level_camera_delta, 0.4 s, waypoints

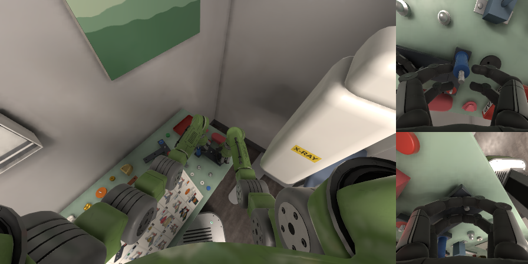R 142 866 382, -21 97 -10, 18 -6 -98, 0, tips 18 -4 127, 18 6 128, -18 6 129, -18 -5 130. L 10 817 439, 0 100 0, -92 0 40, 30, tips 18 23 131, 18 -23 131, -18 -22 131, -18 23 131. Base. Head -7 56. Camera 1683, 0 83 56, 100 0 0

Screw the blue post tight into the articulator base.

R499511495498500502500t500506499i500488495m500489493r500512493 L498501502500487500499t500499500i500502500m500501500r500499500 B500500500
